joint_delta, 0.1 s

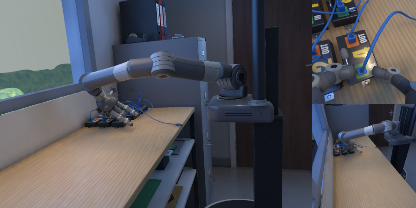R joints -52 74 -70 66 -112 -108 48, 653 101 41, -22 -52 -82, -94 34 3, 28, tips 0 -27 158, 30 124 158, 0 25 161, -30 120 161. Torso joints 707. Base. Camera -11 1330 378, 33 -92 -19, -94 -32 -9

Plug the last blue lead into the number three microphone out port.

R534447524541565519541499t500500500i500501499m500500500r500505496 B500500500
